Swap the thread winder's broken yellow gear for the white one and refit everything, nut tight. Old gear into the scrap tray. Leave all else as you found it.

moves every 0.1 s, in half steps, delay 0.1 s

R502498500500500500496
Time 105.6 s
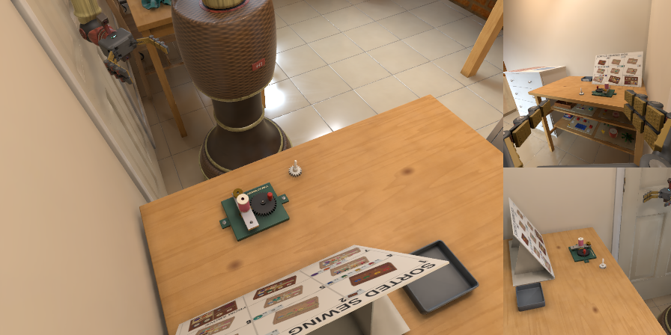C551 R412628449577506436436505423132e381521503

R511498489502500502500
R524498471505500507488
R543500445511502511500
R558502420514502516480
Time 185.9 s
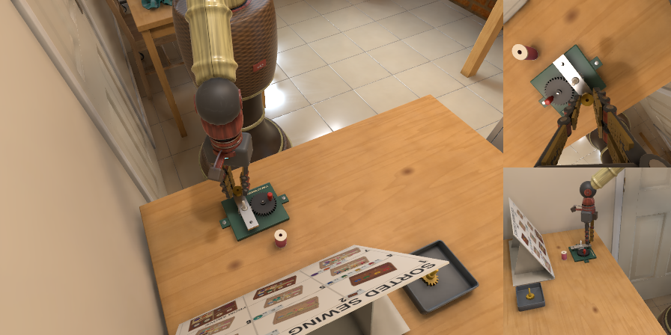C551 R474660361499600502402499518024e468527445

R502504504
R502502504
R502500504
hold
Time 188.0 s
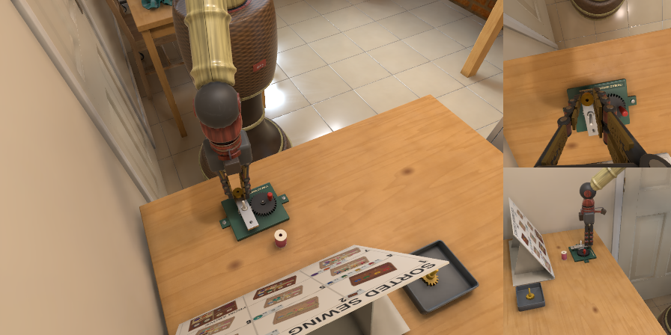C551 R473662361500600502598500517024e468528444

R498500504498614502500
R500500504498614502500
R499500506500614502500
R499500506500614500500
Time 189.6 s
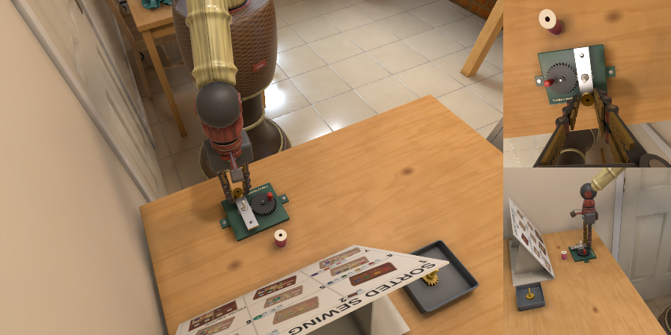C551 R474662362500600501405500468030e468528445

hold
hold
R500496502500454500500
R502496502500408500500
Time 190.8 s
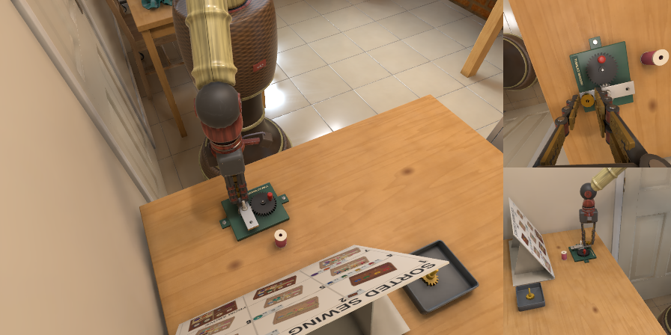C551 R474662361500600501542501409030e468528445

R502496504500386500500
R500496502500386500500
R500496502500386500500
R500496502500386500500
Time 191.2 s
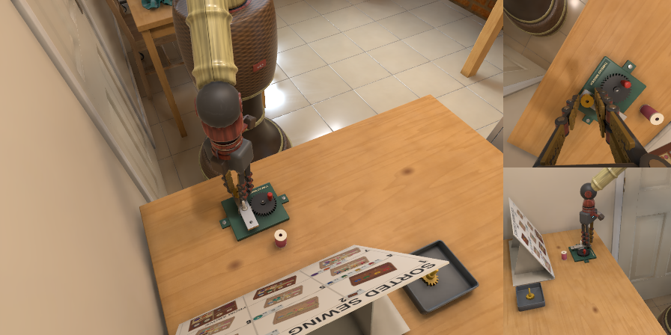C551 R474662362499600501592501460030e468528445

R500496504500386500500
R502496504500386500500
R502496504500386500500
R500494502500386498500
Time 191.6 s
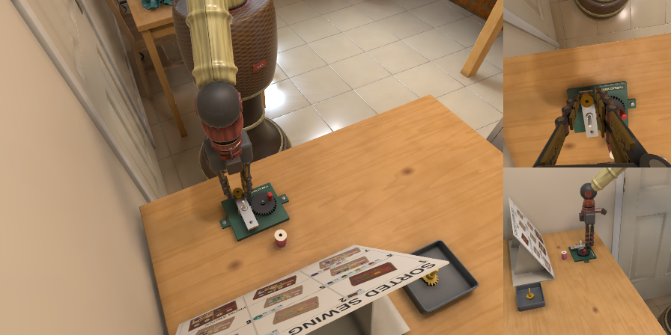C551 R474662362499600501586500550030e468528445

R500494502500386498500
R500496502500386500500
R500496504500384500500
R502496502500384500500
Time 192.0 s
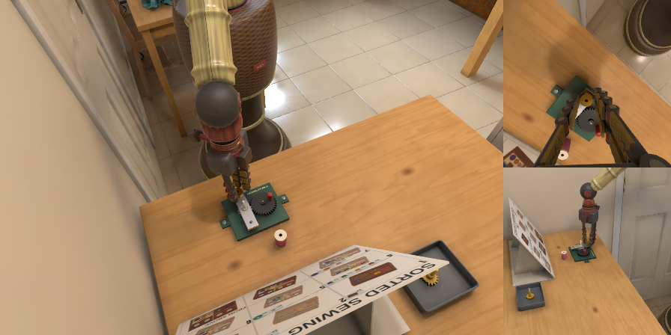C551 R474662362499600502521498598030e468528445

R500496502500386500500
R500496502500386500490
R500496504500386498500
R500496504500394498500
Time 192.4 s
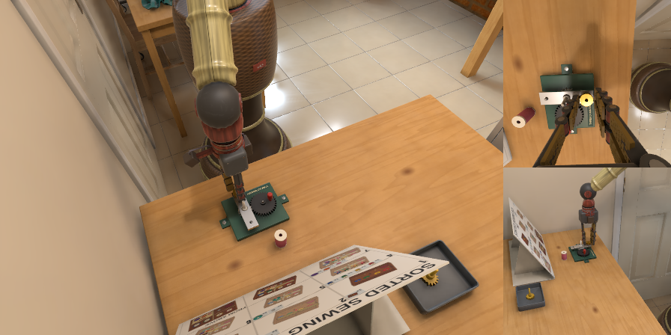C551 R474662361499600502441498581030e468529445

R500496502498432500500
R500496502500482500500
R498496502500542500500
R498496502500588500500
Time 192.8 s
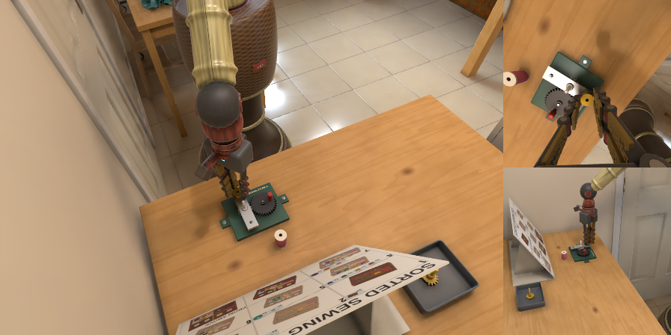C551 R474662361500600502417499555024e468529445

R498496502500610502500
R498496502500616502500
R498496502500616502500
R498496504500616502500
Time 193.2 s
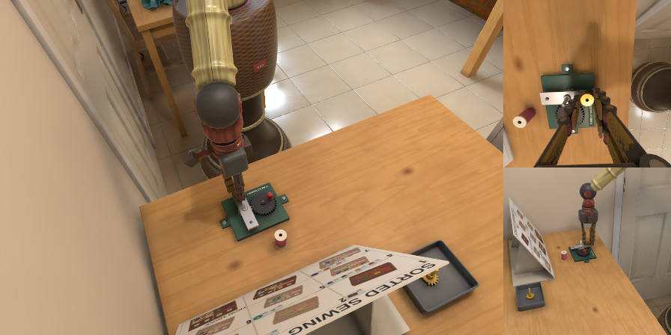C551 R474662361500600502480498598024e468529445

R498496504500616502500
R498496504500616502500
R498496504500616500500
R498494504500616500500
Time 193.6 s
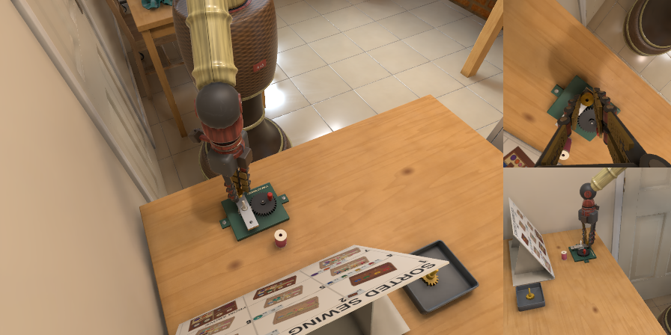C551 R474662361499600501559499581024e468529445

R498494504500616502500
R500496504500616502500
R500496504500616500500
R500496504500616500500
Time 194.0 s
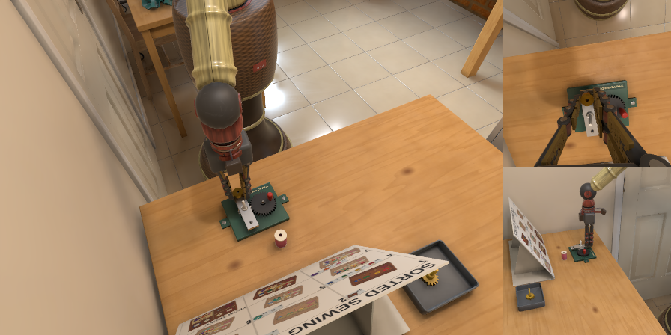C551 R474662361499600501598500521024e468529445

R500494504500616500500
R500494504500616500500
R500494504500616500500
R500494504500616502500
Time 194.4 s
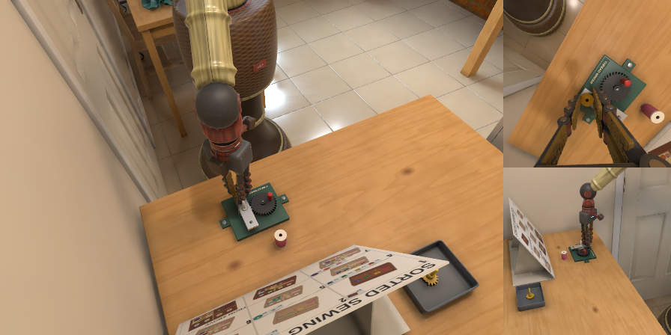C551 R473662361500600501574501433024e468529445

R500496504500614502500
R502496504500614500500
R502496504500614500500
R502496502500614500500
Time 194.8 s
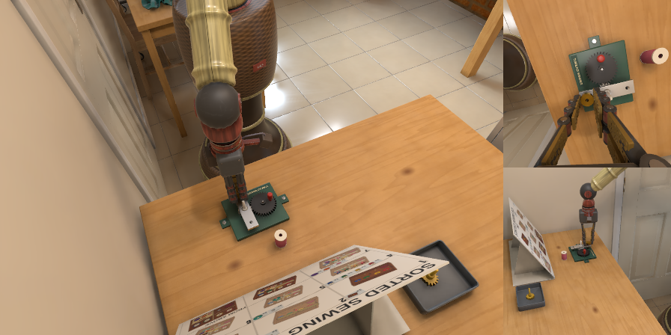C551 R473662361500600501500501400024e468529445

R500496502500614500500
R500496502500616500510
R500496502500616502506
R500494502500606502500
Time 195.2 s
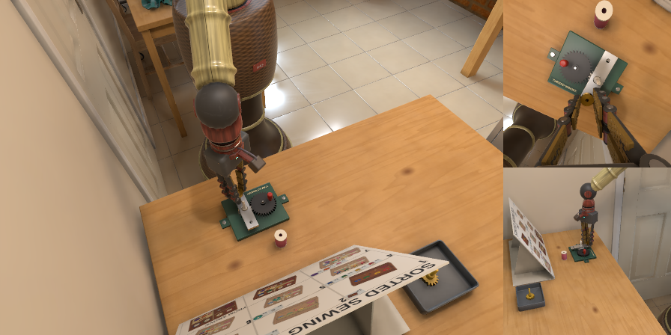C551 R473662361500600502426501433024e468529445

R500494502500568500500
hold
hold
hold
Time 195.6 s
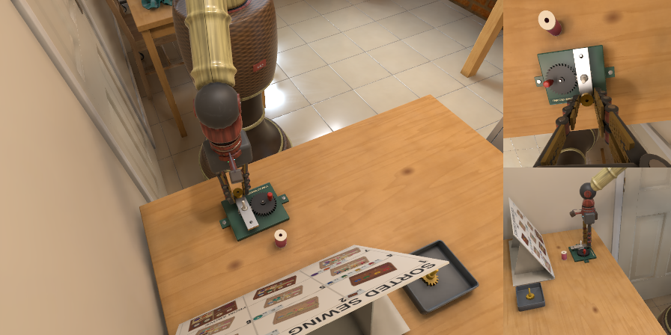C551 R473662361500600502405500468030e468529445

hold
hold
R500498504500454500500
R500496504500408500500
R502496502500388500500
